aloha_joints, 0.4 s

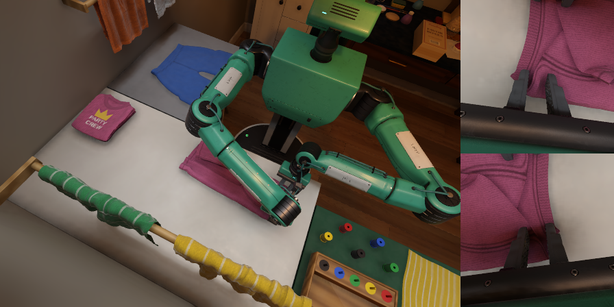R joints 98 4 -105 77 -65 84 -106, 547 78 797, -27 -2 -96, 7 100 -4, 23. L joints 97 34 -102 132 72 -80 96, 442 86 797, 27 -5 -96, -7 -100 3, 23. Torso joints 466. Base. Camera 871 -35 1664, -48 -14 -87, -42 90 9
[1.689, 0.601, -1.782, 2.306, 1.261, -1.388, 1.677, 0.21, 1.702, 0.062, -1.829, 1.351, -1.134, 1.471, -1.852, 0.21, 0.466, 0.000, 0.000, 0.000]

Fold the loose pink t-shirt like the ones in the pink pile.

[1.685, 0.589, -1.784, 2.300, 1.260, -1.392, 1.681, 0.16, 1.698, 0.067, -1.832, 1.355, -1.135, 1.473, -1.859, 0.17, 0.466, 0.000, 0.000, 0.000]
